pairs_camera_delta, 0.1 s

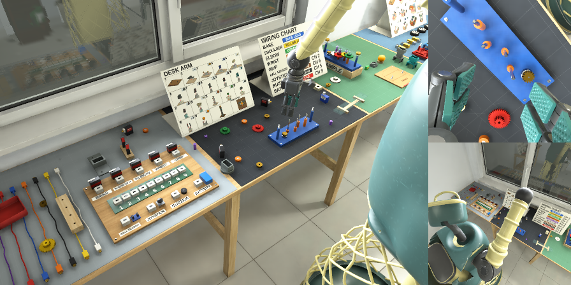R 326 -150 1501, 0 74 67, -40 61 -68, 69. Base. Camera 1017, 0 -75 -66

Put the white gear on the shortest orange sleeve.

position x=+31 y=-31 z=+26 rotation rx=-0.5 ry=-4.1 rz=-3.6 grip=-1 | base forward=+0 left=+0 turn_left=+0.0
